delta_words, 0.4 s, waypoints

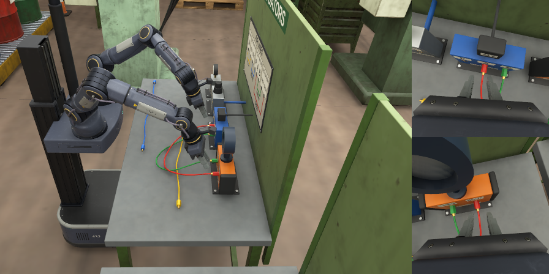R 45 897 983, 43 90 -3, -8 0 -100, 30. L 35 894 1333, 42 91 6, 15 0 -99, 30. Base. Camera 1027, 3 62 79, 100 -5 0

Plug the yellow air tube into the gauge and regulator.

R left 33 up 18 near 29 cw 26 tipleft 1 L left 39 up 16 away 45 ccw 24 B500500500
